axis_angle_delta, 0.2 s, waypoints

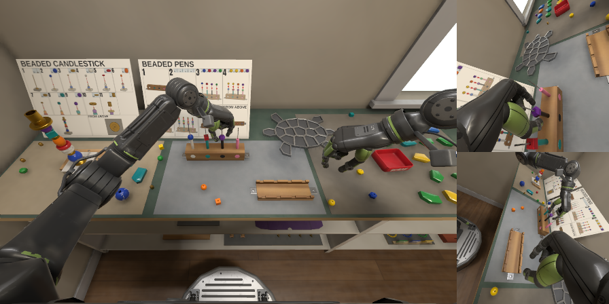R 380 -279 170, -2 1 -100, 34 94 0, 12, tips 15 28 124, 15 66 126, 6 44 74, -10 40 66, -21 39 59. L 554 21 107, 1 1 -100, -53 85 0, 18, tips 15 -24 124, 15 -70 125, 7 -45 68, -10 -40 62, -22 -40 56. Base. Head 0 50. Camera 100 -2 564, 64 0 -77, 0 -100 0

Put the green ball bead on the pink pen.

right position: 0.0 0.0 0.0; gripper: 1.2; thumb: 0.0 0.0 0.0; index: 0.0 -0.1 0.0; middle: 0.0 0.0 0.0; ring: 0.0 0.0 0.0; little: 0.1 0.0 -0.1
left position: 0.0 0.0 1.2; rotation: -0.51 0.07 -0.86 0.9; gripper: 1.9; thumb: 0.0 0.1 0.0; index: 0.0 -0.1 0.0; middle: 0.0 0.0 0.3; ring: 0.0 0.0 0.2; little: 0.0 0.0 0.2
base: 0.0 0.0 0.0
